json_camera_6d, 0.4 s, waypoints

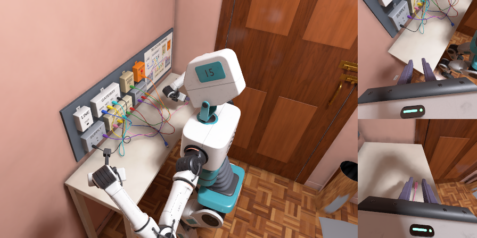R 52 -151 1772, 45 7 89, 79 44 -43, 31. L -287 243 1037, -19 22 95, 97 -12 23, 31. Base. Camera 1117, 6 -75 -66
{"right": {"position": [0.052, -0.151, 1.772], "rotation": [0.425, -0.894, -0.141, 0.786, 0.442, -0.433], "gripper": 0.031}, "left": {"position": [-0.287, 0.243, 1.037], "rotation": [-0.163, -0.967, 0.194, 0.967, -0.118, 0.225], "gripper": 0.031}, "base": [0.000, 0.000, 0.000]}

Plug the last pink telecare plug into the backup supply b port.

{"right": {"position": [0.056, -0.123, 1.809], "rotation": [0.422, -0.896, -0.137, 0.792, 0.438, -0.425], "gripper": 0.031}, "left": {"position": [-0.287, 0.243, 1.037], "rotation": [-0.164, -0.967, 0.195, 0.967, -0.118, 0.225], "gripper": 0.031}, "base": [0.000, 0.000, 0.000]}
